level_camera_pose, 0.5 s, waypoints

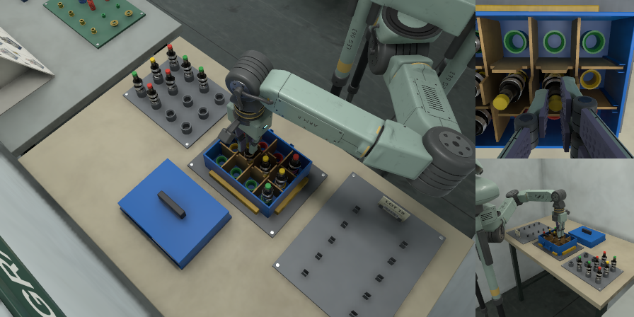R 9 790 461, 0 100 0, -74 0 67, 11. Base. Camera 890, -2 88 47, 100 2 0
R502697365500600500426500567011 B500500500

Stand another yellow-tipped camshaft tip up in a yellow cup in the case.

R502699365500600500426500567022
